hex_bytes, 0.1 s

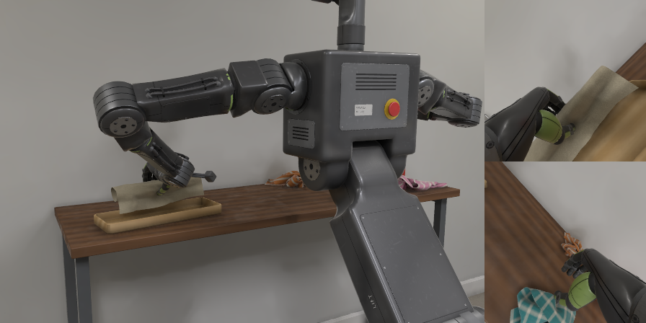R 328 237 1566, 0 100 -1, -67 1 74, 40, tips 15 19 124, 21 74 125, 4 74 125, -13 75 122, -28 77 109. L -250 284 1321, -40 74 54, 22 65 -73, 14, tips 17 -30 124, 21 -59 125, 5 -58 124, -13 -58 122, -28 -59 110. Base. Camera 376, 0 16 99, 100 0 0

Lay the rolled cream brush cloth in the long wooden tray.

80080080080080080095280080080080080080080080080080080080080080080080080C8068717C480BFEB800800800800800800800800800800800800800800800800800800
